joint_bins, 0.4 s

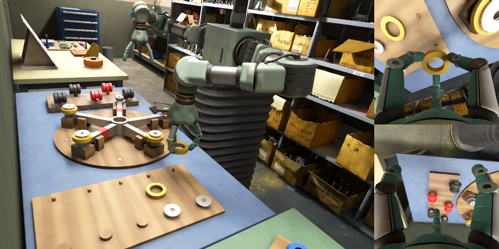R joints 95 73 -78 124 -126 129 113, 364 -359 222, 0 0 -100, 29 96 0, 142, tips 0 -82 147, 71 41 147, -71 41 147. L joints 99 71 -106 116 -121 98 -67, 406 380 110, 0 0 -100, 14 -99 0, 53, tips 0 33 146, 31 -18 146, -31 -18 146. Torso joints 349. Base. Camera 710 1035 523, -40 -81 -42, -91 39 12

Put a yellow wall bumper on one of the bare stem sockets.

128 128 128 128 128 128 128 255 128 128 128 128 128 128 128 128 128 125 91 144 161 129 137 194 69 128 128 128 128 128 128 128 128 128 129 128 128 128
